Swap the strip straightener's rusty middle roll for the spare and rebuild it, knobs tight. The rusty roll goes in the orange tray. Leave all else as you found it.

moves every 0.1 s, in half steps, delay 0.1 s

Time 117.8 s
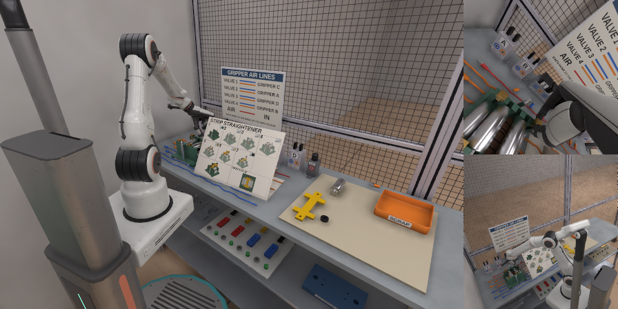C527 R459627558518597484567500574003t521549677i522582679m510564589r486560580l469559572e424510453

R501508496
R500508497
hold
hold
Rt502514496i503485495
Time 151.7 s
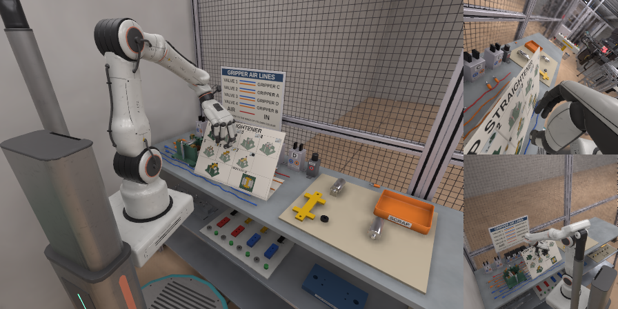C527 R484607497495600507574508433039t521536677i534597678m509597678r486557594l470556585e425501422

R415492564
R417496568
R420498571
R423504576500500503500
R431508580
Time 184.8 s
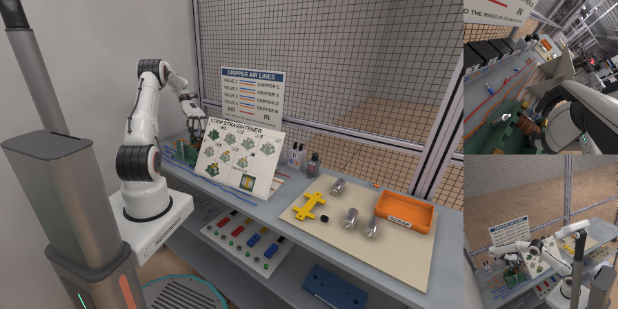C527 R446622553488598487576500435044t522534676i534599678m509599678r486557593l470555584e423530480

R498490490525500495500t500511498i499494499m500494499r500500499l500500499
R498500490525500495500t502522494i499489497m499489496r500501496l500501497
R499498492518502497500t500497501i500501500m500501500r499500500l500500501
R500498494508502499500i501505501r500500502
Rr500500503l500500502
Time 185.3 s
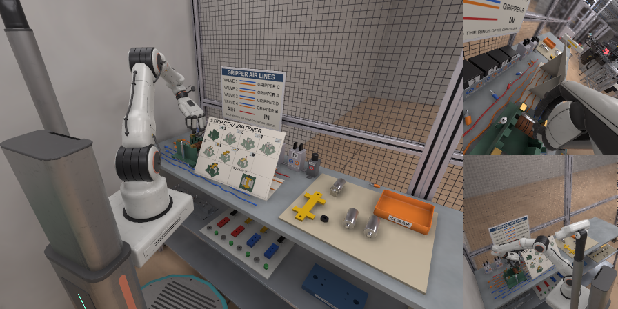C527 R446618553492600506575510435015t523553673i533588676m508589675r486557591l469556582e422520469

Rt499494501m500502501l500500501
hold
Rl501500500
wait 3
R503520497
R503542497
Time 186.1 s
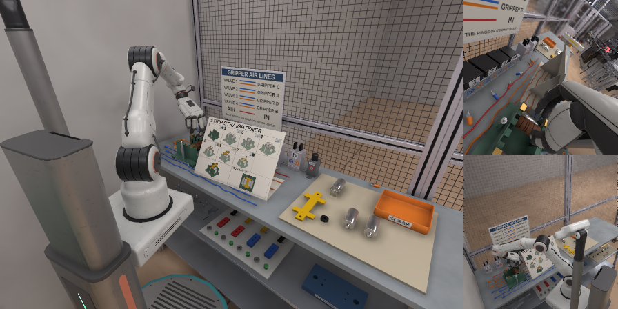C527 R446618553492599506575510435039t521536677i534596678m509597678r486557594l470556585e422519468

R501554496
R501550496
R501544496
R501538496
R501532496
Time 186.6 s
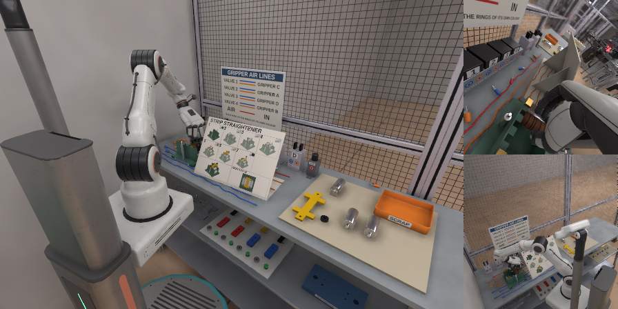C527 R446632553492600506575510435039t521536677i534596678m509597678r486557594l470556585e422522472

R501526496
R501514498
hold
hold
hold
Rt500503500i500498500m500497500
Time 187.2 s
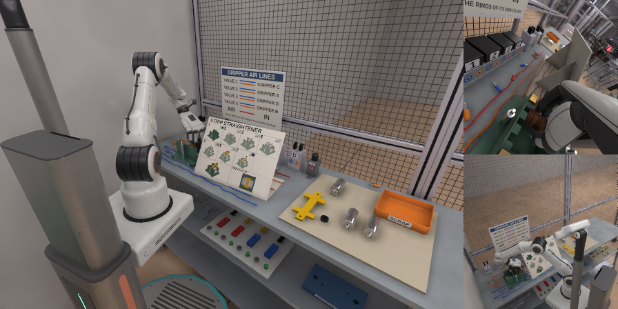C527 R446637553492599506575510435039t521536677i534596678m509597678r486557594l470556585e422524474

Rt500505500i500496500m500495500
Rt500505500i500496500
Rt500501500i499500500m500499500
Rt501517495i499493498m500492497r500500498l500500498
Rt503535488i498484495m499484493r500500496l500500496
Rt505546481i497477492m499477490r500500496l501500496
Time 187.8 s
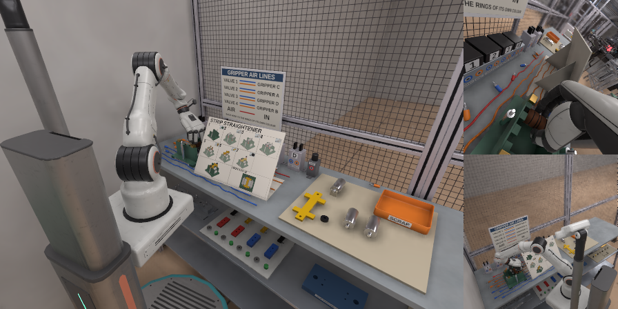C527 R446637553492599506575510435034t521539677i533595678m509595678r486557593l470556584e422524474

R501498496r500500496l501501496
Rt505544482i497476492m499476490r500500496l501501496
Rr500500496
Rr500501496l500501497
R503494497r499501496l500501497
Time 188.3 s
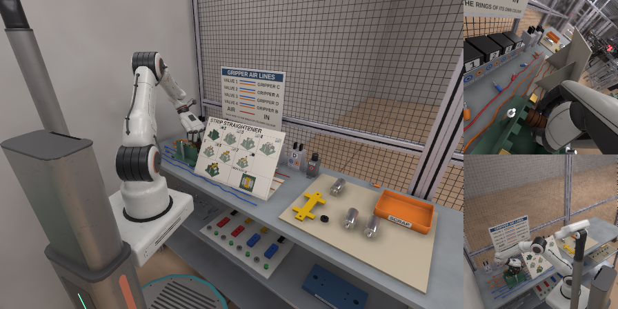C527 R446638553492599506575510435031t522542676i533594678m509594678r486557587l470557578e422524474

R501472498
R501446498r499501496l500501497
R501424498
R500414494501500498500
R493406486r500502498l500501499
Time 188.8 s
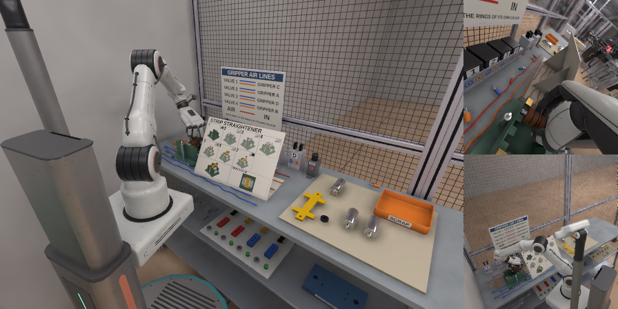C527 R446629553492599506575510435031t522542676i534594678m509594678r486558581l469559574e422521471

R487402473497500497500
R484404457495500496500
R488406444495502496500
R502410430495500496500
R517418425495498496500
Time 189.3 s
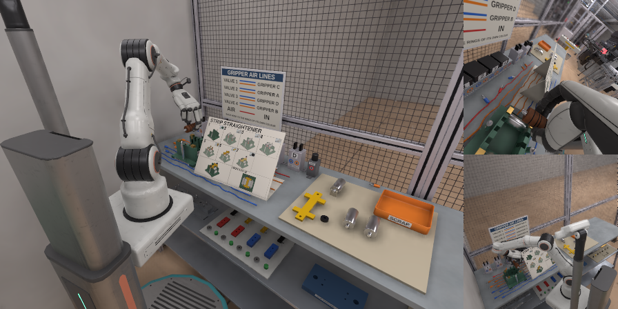C527 R443604544495600505575507434031t522542676i534594678m509594678r486560580l469560573e421512458

R538432419494498495500
R554446420494496495500
R567458420494496495500
R574466421494496495500
R580476423495494496500
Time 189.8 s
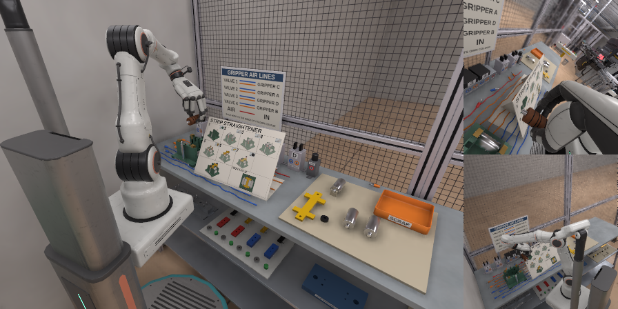C527 R454588523498600502578503437031t522542676i534594678m509594678r486560580l469560573e423504437

R583482426495494496500
R586488429494494495500
R589494431495492493500
R590498433497492495500
R590498433497494495500
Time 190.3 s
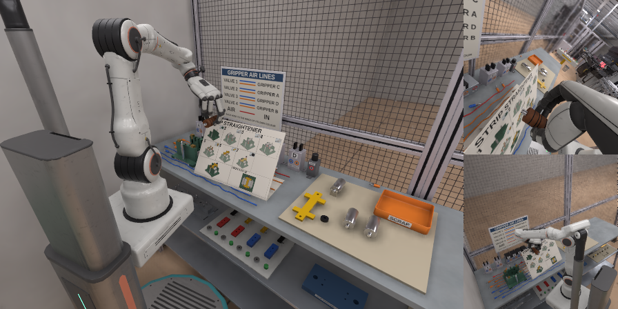C527 R477585504500600500582499442031t522542676i534594678m509594678r486560580l469560573e423501420

R592500434497494495500
R592504437497494495500
R592504437498494493500
R591504438497492492500
R591504438497492492500
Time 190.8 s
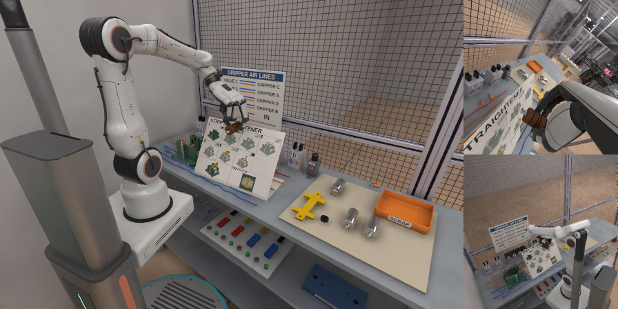C527 R502587486502600498585497448031t522542676i534594678m509594678r486560580l469560573e421501412

R592506437498492493500
R591506438498492493500
R589506440497492492500
R592508440497492492500
R592510440498492493500
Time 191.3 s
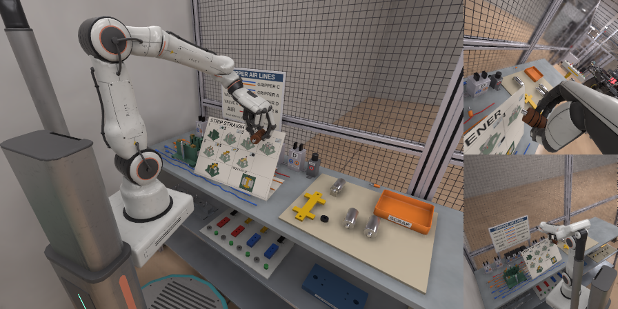C527 R527590469506600496589493455031t522542676i534593678m509594678r486560580l469560573e420501412

R592510440499492492500
R591510441498492490500
R591510441498490490500
R591512444498490490500
R591514444498490490500
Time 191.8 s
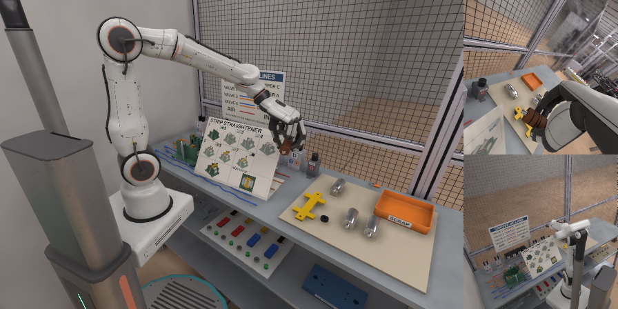C527 R552594453510599496592490463031t522542676i534593678m509594678r486560580l469560573e427501417

R593516445498490490500
R593518445498488490500
R591520447498488490500
R593520451498490490500
R595522455499490489500
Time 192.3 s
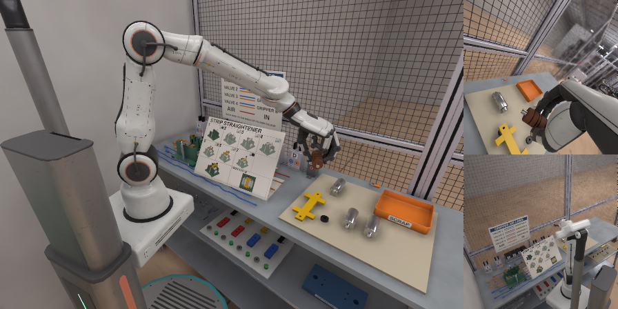C527 R578601438515599495595485474031t522541676i534593678m509594678r486560580l469560573e443504420

R598524460499490489500
R597526462499490492500
R598526466501492490500
R600526470499492489500
R599526475499492489500
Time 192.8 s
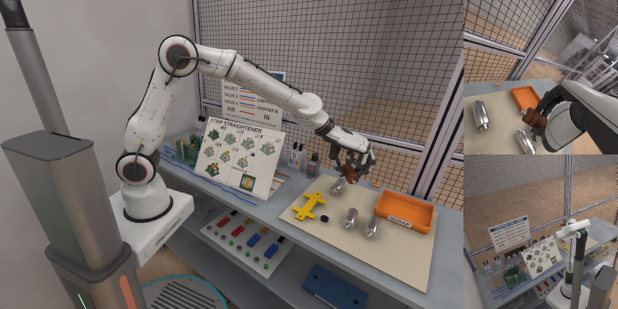C527 R605610428520598496597480483031t522541676i534593678m509594678r486560580l469560573e465512419

R600526476501494490500
R601528479499494492500
R604528481498494490500
R601530484499494489500
R597528486501496490500
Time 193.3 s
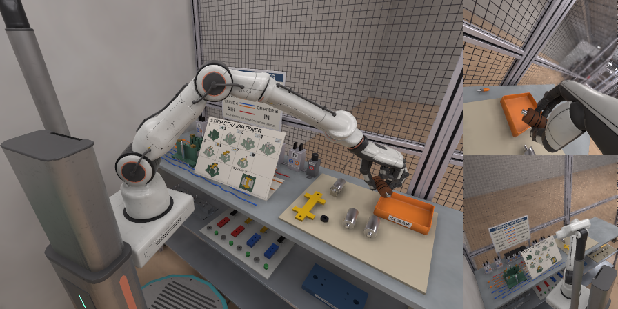C527 R633620423524597497597476490031t522541676i534593678m509594678r486560580l469560573e488530418

R581520486501496490500
R559512490
R529500494
R508494497501500493500
R500488497
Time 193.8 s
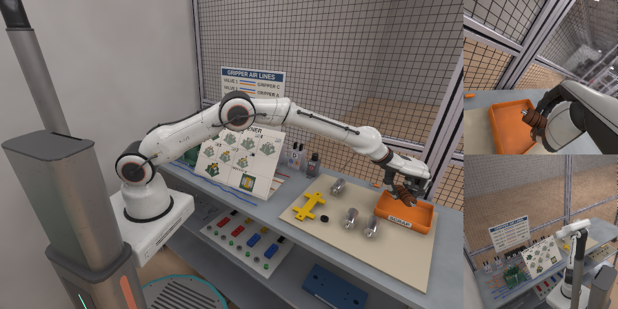C527 R651627420527596498596473493031t522541676i534593678m509593678r486560580l469560573e501549416

hold
hold
hold
hold
R496490502t504544482i497478493m499476489r500501499
hold
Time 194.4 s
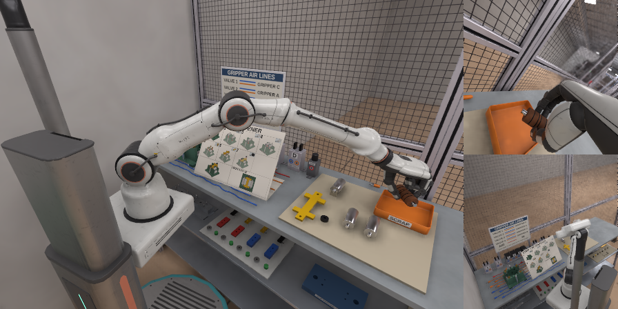C527 R652627420529596498595471493031t522541676i534593678m509593678r486560580l469560573e501548416

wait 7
R496492499
hold
hold
R502516510
R510538519
R514556523
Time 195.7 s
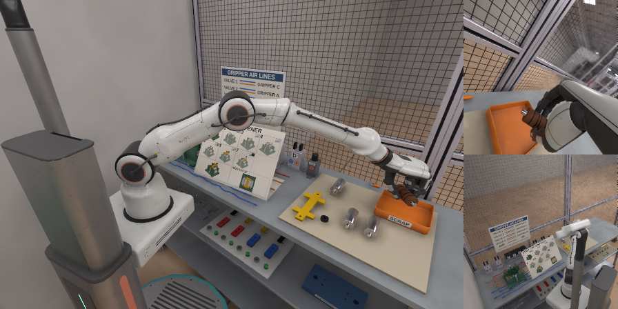C527 R652628421529596498595471493031t521541676i534593678m509594678r486561579l469560572e501549417

R516554519498500499500
R514552512
R512546505
R508536499
R505524497
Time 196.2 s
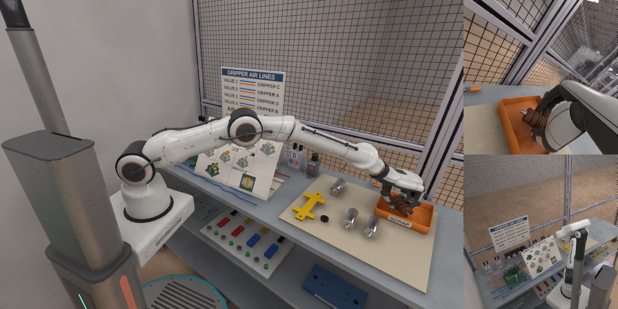C527 R657645426528596498596471494031t521541676i534593678m510593678r486561579l469560572e507563419

R503508497
hold
hold
R498510499t502534488i498483495m498481492
Rt501512497i499494499m499493498
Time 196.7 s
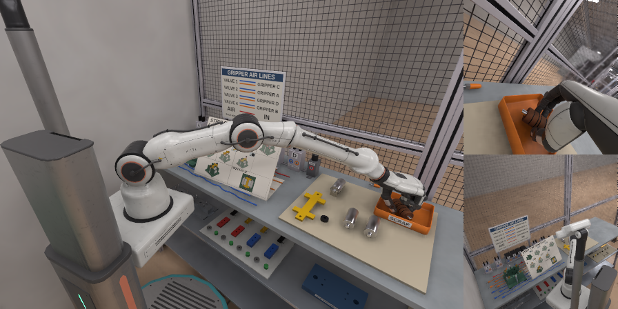C527 R658647425529596498596471494031t522542676i534593678m510594678r486561579l469560572e508567419

Rt500499500i500501500m500501500
Ri500501500m501501500
Rt500498500i500501499m501501499
Rt500497500i500501499m500501499
Rt500492500i500505499m500505499r500499502l500499502
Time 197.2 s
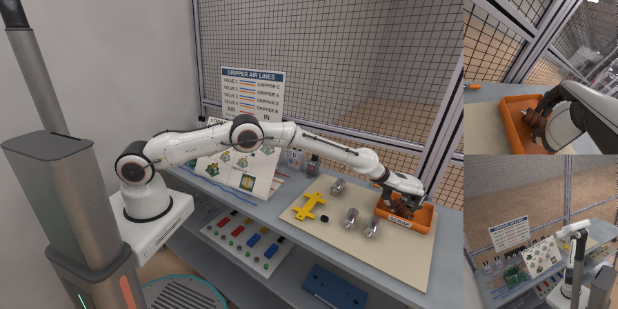C527 R658647425529596498595471494035t522540676i534596678m510596679r486561579l469560572e508567419

Rt500490500i500507500m499506499r500496504l500500504
Rt500490501m500504500r500499507l500498505
Rt500490502i500501501m500500501r500499505l501497508
Rt500490502i500498500r500499509
Rt499490502i500497500r500499507l501500504
